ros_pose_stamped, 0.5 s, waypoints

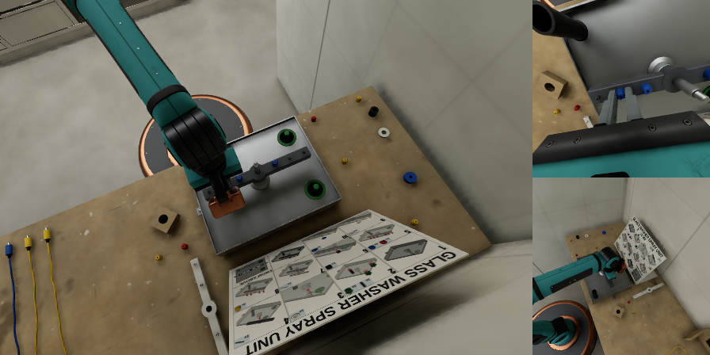R 484 148 123, 0 0 -100, -11 99 0, 15. Camera 725 220 712, -36 6 -93, 29 95 -6
pose: {position: {x: 0.4843, y: 0.1482, z: 0.1234}, orientation: {x: -0.056, y: 0.998, z: -0.002, w: 0.001}}
gripper: {position: 0.0149}

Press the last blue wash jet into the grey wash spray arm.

pose: {position: {x: 0.4843, y: 0.1485, z: 0.1283}, orientation: {x: -0.056, y: 0.998, z: -0.002, w: 0.000}}
gripper: {position: 0.0269}
